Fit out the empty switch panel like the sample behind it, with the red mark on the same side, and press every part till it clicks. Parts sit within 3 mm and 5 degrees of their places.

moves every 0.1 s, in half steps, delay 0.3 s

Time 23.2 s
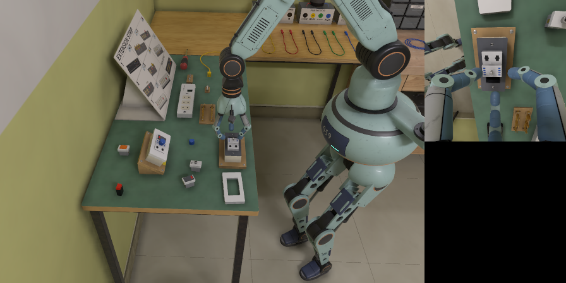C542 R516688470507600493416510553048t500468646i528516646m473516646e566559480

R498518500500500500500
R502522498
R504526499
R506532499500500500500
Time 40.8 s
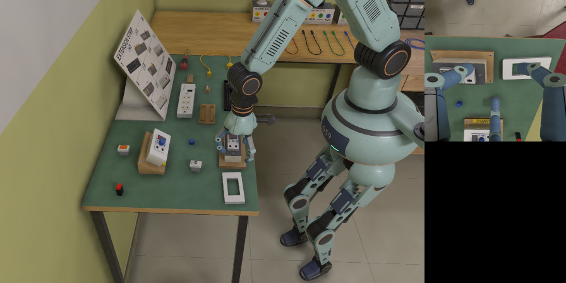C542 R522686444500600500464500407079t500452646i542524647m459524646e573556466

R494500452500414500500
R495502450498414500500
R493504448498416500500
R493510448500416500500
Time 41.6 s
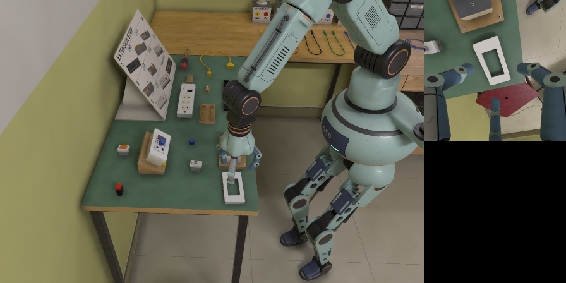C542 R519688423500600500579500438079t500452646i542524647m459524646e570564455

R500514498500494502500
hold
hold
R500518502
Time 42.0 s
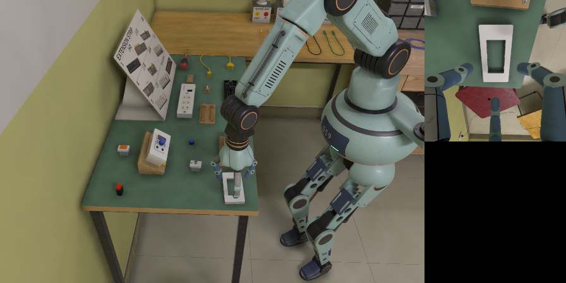C542 R519694420500600500589500454079t500452646i542524647m459524646e568568452

R500536502500502500500
R500546500
R500542498498502500500
R502532500
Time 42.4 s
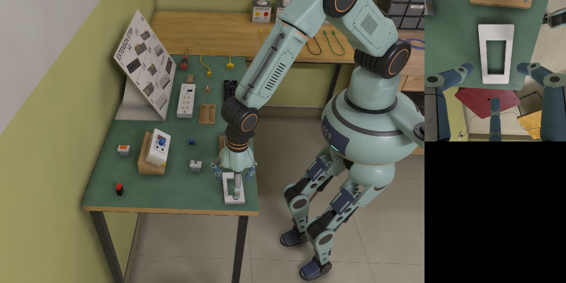C542 R519697420500600500588500453079t500452646i542524647m459524646e567570452

R500520500
R500510500
hold
hold
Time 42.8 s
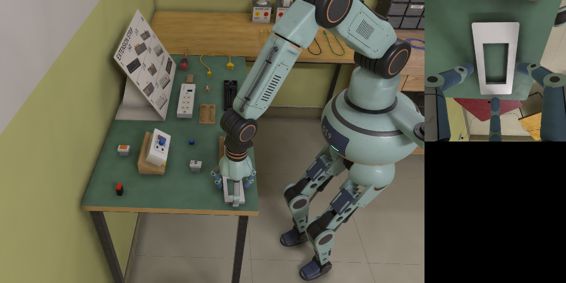C542 R519705420500600499588499453079t500452646i542524647m459524646e564574450

Rt500506500i495497500m505497500
Rt500512500i489494500m510494500
Rt500512500m510494500
Rt500501500i497498500
Rt500504499i494495498m506497499
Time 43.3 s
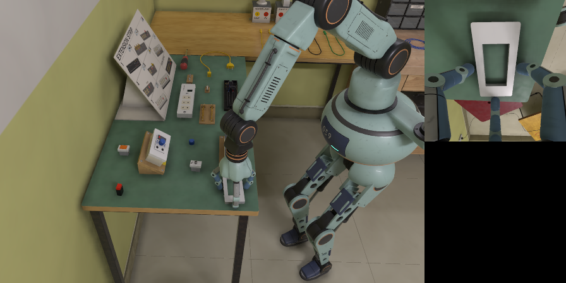C542 R519705420500600499588500453074t500456646i539522647m461522646e564574450

Rt500510497i487491496m512493496
R500498500t500515497i482490495m516491495
R500486500t500514497
R500468502i483490495
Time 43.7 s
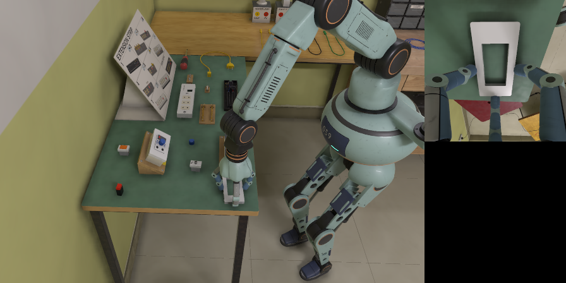C542 R519705420500600499588500453066t500459646i536520647m466520647e564574450

R501440508i483489495
R500422520500502500500
R500432555502504500500
R502456594502506498500
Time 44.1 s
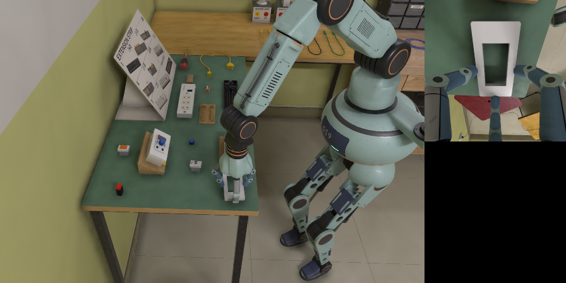C542 R519698420500600499588500453064t500460646i536521646m466520646e567569452

R501478612500506498500
R502494616500506500500
R502502612502504500500
R501504596502504498500i484488495
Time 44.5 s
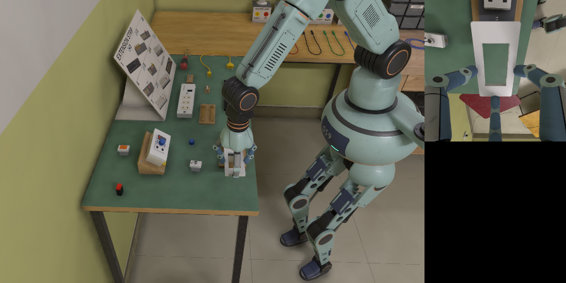C542 R519687438500600499586500449064t500460646i536521646m466520646e571559463

R500512567
R500518536
R500514512
hold
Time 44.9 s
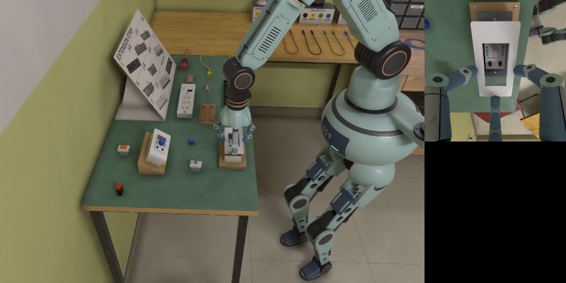C542 R519688457500600500585499447064t500460646i536521646m466520646e571557471

hold
hold
hold
R500502500
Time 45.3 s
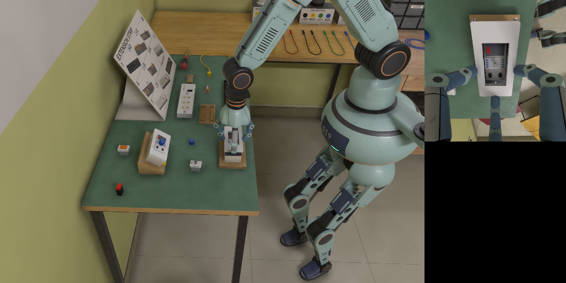C542 R519690460500600500585500447064t500460646i536520646m466520646e569558473

R498504500
R498508500
R500510500
R500512500
R500512500
R500510500
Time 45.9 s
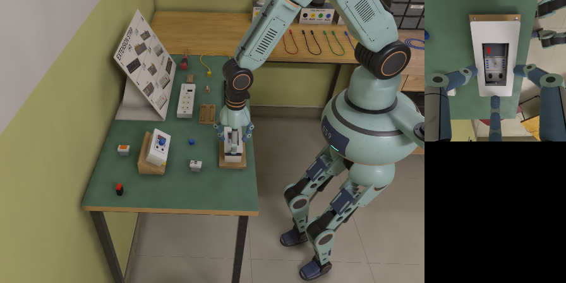C542 R519691460501600500585500447064t500460646i536520646m466520646e569558472

R500510500i484487495
R500510500
R500508500
hold
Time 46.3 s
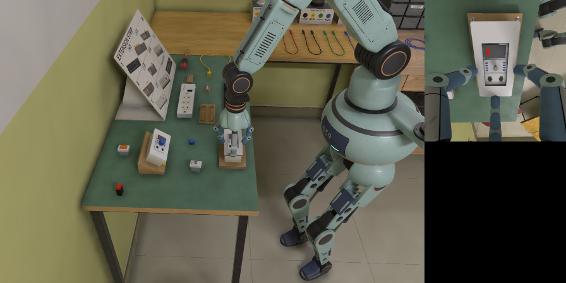C542 R519694460500600500585500447064t500460646i536520646m466520646e567560472

hold
R500500500
hold
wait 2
Rt500510498i489491497m510494498
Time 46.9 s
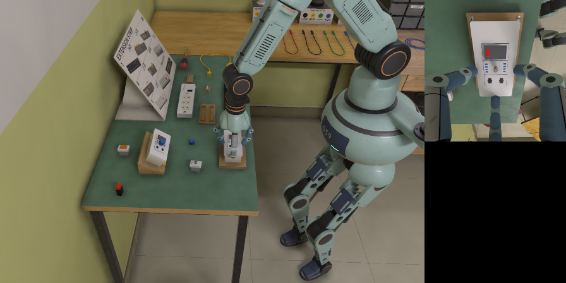C542 R519694460500600500585500447067t500458647i537521647m466520646e567560472

Rt500503500i497497500m503498500
Rt500499500i501501500m499501500
Rt500497500i503501500m497502500
Rt500495500i504502500m495503500
Rt500492500i507504500m492504500
Rt500494500i504503500m494503500
Rt500497500
R500498500
R500492500
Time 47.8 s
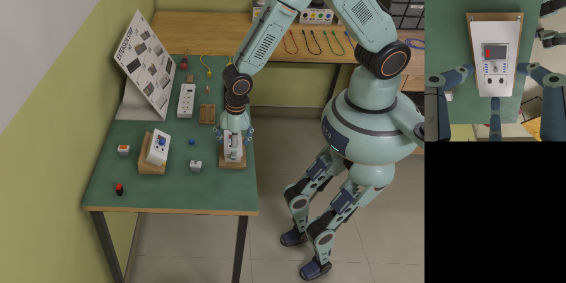C542 R519695460500600500585500447082t500451647i543524647m459524646e567560472

R500486500500502500500
R503482505500508500500
R507482507500516500500
R510486510500526502500
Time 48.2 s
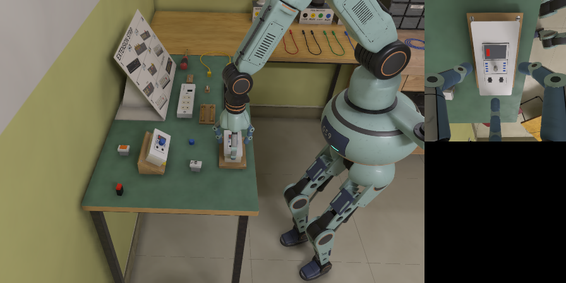C542 R519693460500600500584500446083t500450647i543525647m458524646e568559472

R514494513500532500500
R514498515500534500500
R516500515500534500500
R516502515500534500500
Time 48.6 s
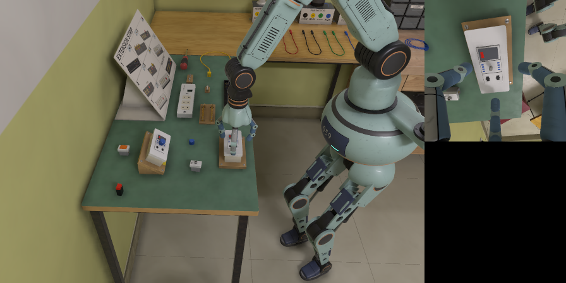C542 R521690462500600500574500432083t500450647i543525647m458524646e570557474

R514504515500534500500
R510506512500526500500
R507510507500518500500
R506518503
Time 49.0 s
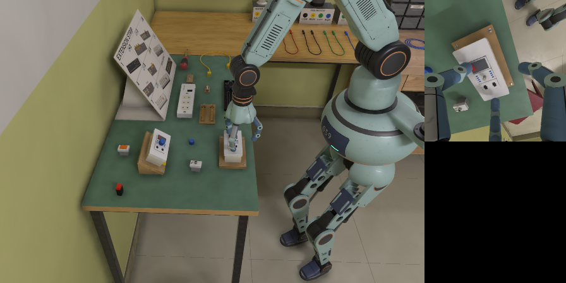C542 R524690465500600500557500418083t500450647i543525647m458524646e571555475

R504524501
R504528501
R504536501
R504538501501500496500m500500502
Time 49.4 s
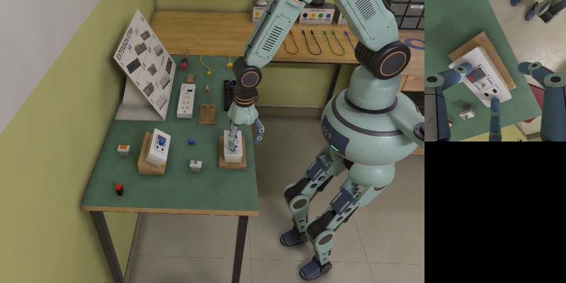C542 R526693466499600499547500412083t500450646i543525647m458525646e571556475

R504540501
hold
R504532501t500500502m499499504
R502506500
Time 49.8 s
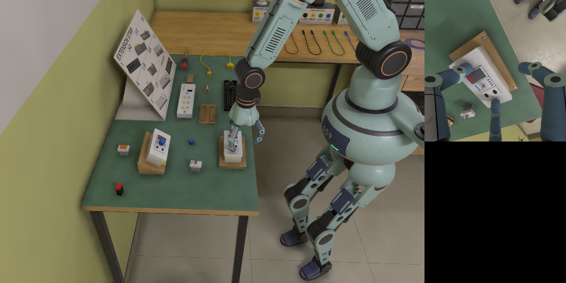C542 R526693466495600500546502411083t500451645i543525647m458526644e571556475

R500482500t500500502m499499504
R498480500
Rm501500500
R500498500t500500499m501500499
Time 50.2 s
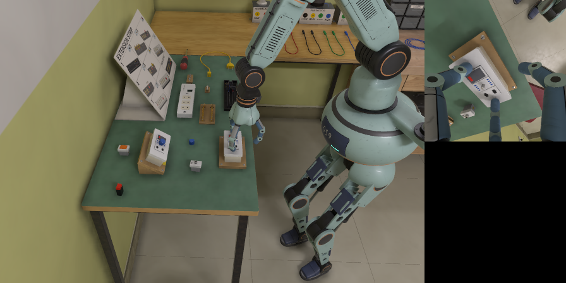C542 R526692466497600500546501411083t500450647i543525647m457525647e571555475

R498500500500500498500
Rm500500499
hold
R500498502t500507500i494497500m506497499
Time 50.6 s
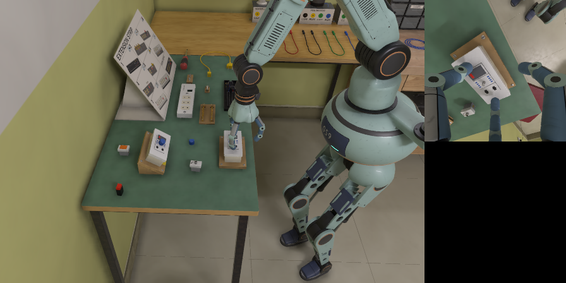C542 R526690466499600500547500412083t500451647i543525647m457524647e572555475

R496488501t500512500i490494500m510494500
R485478503t500512500i490494500m510494500
R459478511t500512500i489494500m511494500
R431486520t500512500i489494500m511494500
R408494526t500512500i489494500m511494500
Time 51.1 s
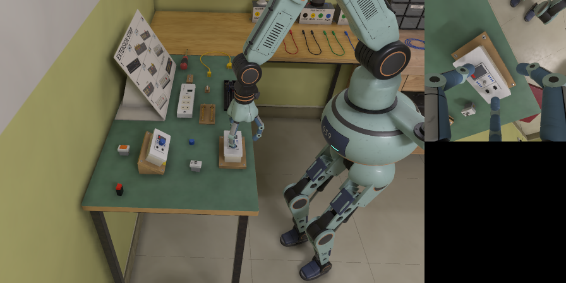C542 R525688466500600500547500412067t500459647i537521647m464521647e573554476

R395500528t500501499i498499499m502499499
R393502530t500505498i493496497m507496497
R397504529500498502500t500504500i495497500m504498500
R408516526t500505500i494497499m506497499
